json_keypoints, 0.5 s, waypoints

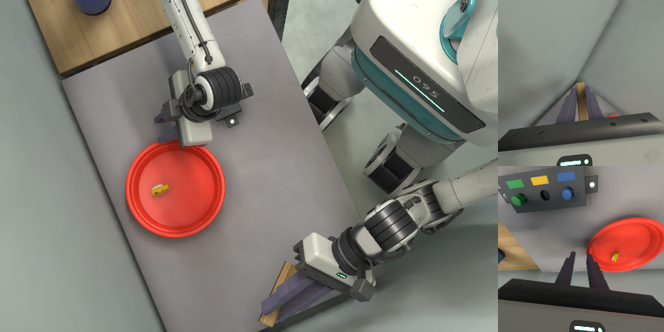R 456 -308 62, 39 -26 -88, 62 78 4, 28. L 559 65 209, 82 -11 -56, 21 -85 48, 21. Base. Camera 474 -67 1268, -6 -6 -100, -66 75 0
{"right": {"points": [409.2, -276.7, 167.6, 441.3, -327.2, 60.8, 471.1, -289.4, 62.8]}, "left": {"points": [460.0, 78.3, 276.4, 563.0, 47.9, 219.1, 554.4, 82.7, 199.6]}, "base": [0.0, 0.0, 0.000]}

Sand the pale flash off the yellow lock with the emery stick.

{"right": {"points": [444.8, -193.4, 143.8, 517.3, -253.7, 65.9, 537.5, -210.0, 65.7]}, "left": {"points": [460.2, 78.1, 276.9, 561.1, 56.8, 214.8, 556.9, 73.9, 205.2]}, "base": [-0.3, 0.0, 0.000]}
